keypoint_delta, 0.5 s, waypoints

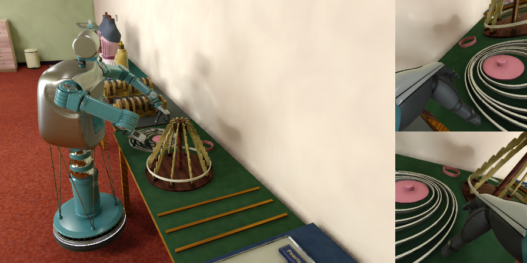R -303 911 1629, 9 94 33, 97 0 -26, 71, tips 16 -12 123, 15 104 124, 6 43 74. L -212 911 1965, -9 94 -33, -97 0 26, 72, tips 16 12 123, 15 -106 124, 6 -43 75. Base. Camera 950, 2 44 90, 100 -4 0

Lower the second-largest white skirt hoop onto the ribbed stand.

R502526507496501502504501499t500500500i501501500m500501500 L498526492505500499496500502t500500500i500501501m500500500 B500500500
